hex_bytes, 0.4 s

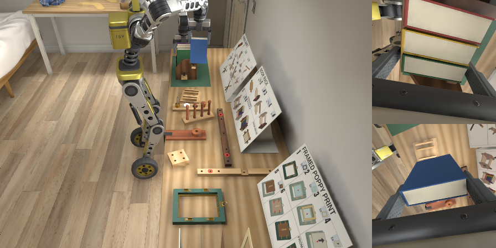R 73 694 1523, 0 100 0, 99 0 -10, 94. L -15 902 1829, 0 100 0, 100 0 1, 110. Base. Camera 1068, 0 65 76, 100 0 0

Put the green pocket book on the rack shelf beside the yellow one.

800800800800800800438926805597800800800007800800800
